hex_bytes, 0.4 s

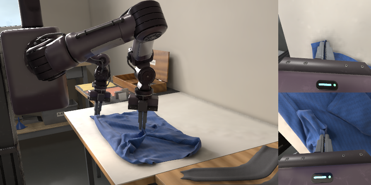R -19 406 1178, -12 99 8, 99 12 -8, 2. L -257 471 1618, -21 97 -9, 90 23 37, 5. Base. Camera 1307, -2 22 97, 100 8 0

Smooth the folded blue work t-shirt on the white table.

8B395694C8D485C9C5FFF7F489D879903805804FFF800800800
